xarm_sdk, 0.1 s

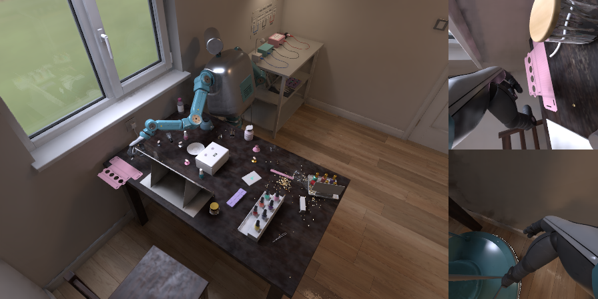R 167 -194 471, -34 52 -78, 90 -8 -43, 96, tips 15 -12 123, 21 106 124, 4 106 125. L 178 886 843, -41 53 -74, -78 -62 -1, 20, tips 16 -22 106, 17 -70 107, 6 -43 73. Base. Camera -856 1593 2058, 36 -61 -71, -86 -51 0
right.set_servo_cartesian([167.3, -194.4, 471.3, -151.0, -26.2, 71.4])
right.set_gripper_position(850)
right.move_thumb(15.0, -12.0, 123.1)
right.move_index(21.2, 105.6, 124.2)
right.move_middle(4.1, 106.3, 125.3)
left.set_servo_cartesian([178.1, 886.3, 843.5, -179.1, 41.9, -51.0])
left.set_gripper_position(175)
left.move_thumb(16.3, -21.8, 105.9)
left.move_index(17.2, -69.7, 106.7)
left.move_middle(6.2, -43.5, 73.4)
base.move(0.0, 0.0, 0.0)

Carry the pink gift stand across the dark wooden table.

right.set_servo_cartesian([167.3, -194.4, 471.2, -151.0, -26.2, 71.4])
left.set_servo_cartesian([179.0, 902.0, 825.3, -179.1, 41.9, -51.0])
left.set_gripper_position(181)
left.move_thumb(16.4, -21.0, 106.0)
left.move_index(16.4, -71.0, 107.0)
left.move_middle(6.2, -43.4, 73.3)
